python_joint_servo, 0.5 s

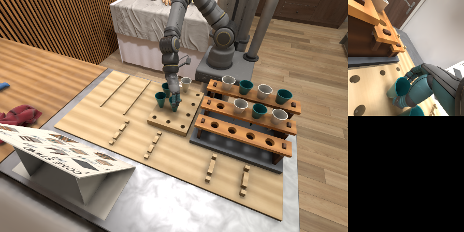R joints 89 42 76 116 -24 29 -36, 469 -100 113, 0 0 -100, 88 47 0, 44, tips 13 9 105, 18 65 105, 3 66 106. Torso joints 516. Base. Camera 955 96 636, -59 -24 -77, -39 92 1
arm.servo_j([1.561, 0.741, 1.330, 2.018, -0.422, 0.503, -0.635])
arm.gripper.move(0.044)
arm.move_thumb(0.013, 0.009, 0.105)
arm.move_index(0.018, 0.065, 0.105)
arm.move_middle(0.003, 0.066, 0.106)
torso.move(0.516)
base.move(0.000, 0.000, 0.000)

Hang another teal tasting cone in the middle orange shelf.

arm.servo_j([1.685, 0.649, 1.545, 1.950, -0.321, 0.679, -0.610])
arm.gripper.move(0.027)
arm.move_thumb(0.013, 0.016, 0.104)
arm.move_index(0.017, 0.061, 0.105)
arm.move_middle(0.003, 0.061, 0.105)
